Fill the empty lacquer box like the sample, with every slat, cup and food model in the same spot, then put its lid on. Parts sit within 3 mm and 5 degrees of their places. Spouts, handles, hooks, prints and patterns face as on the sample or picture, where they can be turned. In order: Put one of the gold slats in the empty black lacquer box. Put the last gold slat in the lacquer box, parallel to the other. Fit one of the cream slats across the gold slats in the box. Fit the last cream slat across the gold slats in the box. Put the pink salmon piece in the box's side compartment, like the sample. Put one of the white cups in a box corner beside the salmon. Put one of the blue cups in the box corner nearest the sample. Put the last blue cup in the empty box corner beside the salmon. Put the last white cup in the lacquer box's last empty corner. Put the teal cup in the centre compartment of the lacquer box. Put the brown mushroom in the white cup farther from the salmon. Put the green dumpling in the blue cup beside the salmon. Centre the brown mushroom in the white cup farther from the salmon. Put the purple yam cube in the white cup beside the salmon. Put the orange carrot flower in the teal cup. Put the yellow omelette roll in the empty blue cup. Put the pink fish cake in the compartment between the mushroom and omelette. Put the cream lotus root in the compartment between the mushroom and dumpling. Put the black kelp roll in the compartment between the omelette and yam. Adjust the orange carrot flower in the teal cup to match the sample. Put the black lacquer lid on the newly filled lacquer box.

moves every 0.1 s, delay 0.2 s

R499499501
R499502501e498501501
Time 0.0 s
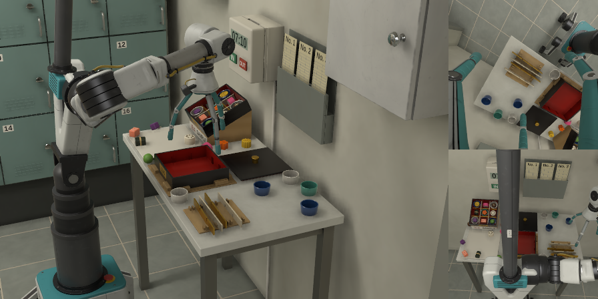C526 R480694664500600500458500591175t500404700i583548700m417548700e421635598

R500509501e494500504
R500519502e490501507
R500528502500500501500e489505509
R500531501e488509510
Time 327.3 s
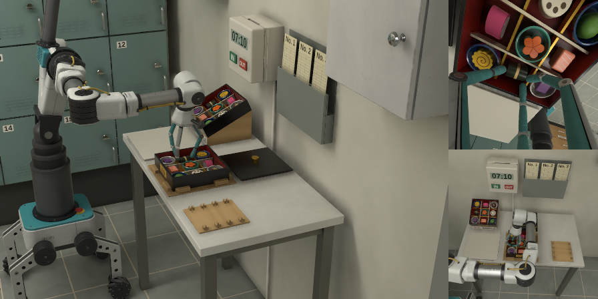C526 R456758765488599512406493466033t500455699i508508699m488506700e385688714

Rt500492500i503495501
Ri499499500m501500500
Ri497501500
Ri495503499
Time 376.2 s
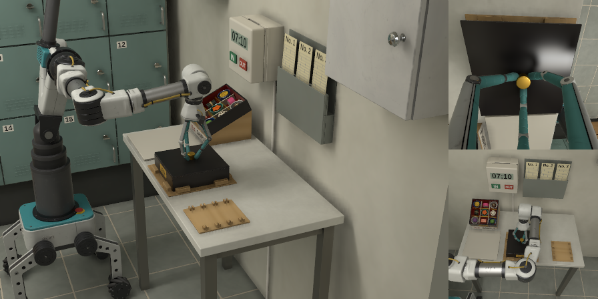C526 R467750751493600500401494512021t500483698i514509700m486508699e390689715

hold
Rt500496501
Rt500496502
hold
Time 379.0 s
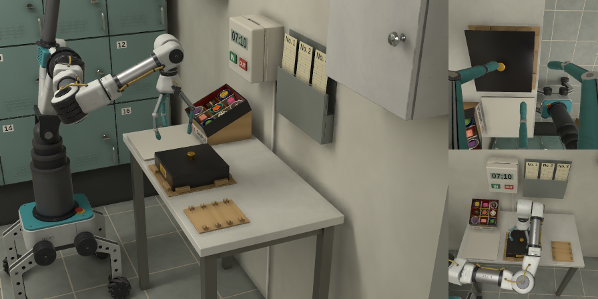C526 R451723744500600500401500512109t500439699i553530700m447530700e375685711

hold
hold
hold
hold
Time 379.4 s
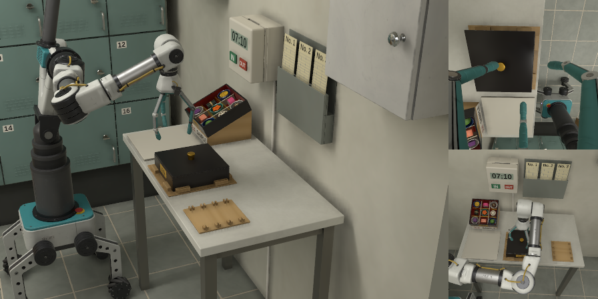C526 R451723744500600500401500512109t500439699i553530700m447530700e375685711

done
